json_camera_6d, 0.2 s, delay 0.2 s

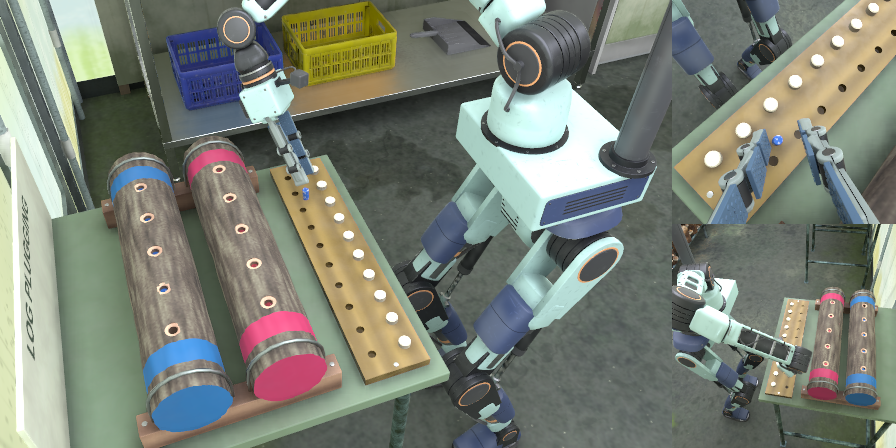R -66 -104 1227, 38 84 40, -20 49 -85, 34. Base. Camera 887, 0 -70 -71
{"arm": {"position": [-0.066, -0.104, 1.227], "rotation": [0.903, -0.243, -0.353, -0.199, 0.493, -0.847], "gripper": 0.034}, "base": [0.000, 0.000, 0.000]}

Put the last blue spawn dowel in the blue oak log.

{"arm": {"position": [-0.063, -0.099, 1.228], "rotation": [0.967, -0.226, -0.114, 0.037, 0.570, -0.821], "gripper": 0.034}, "base": [0.000, 0.000, 0.000]}
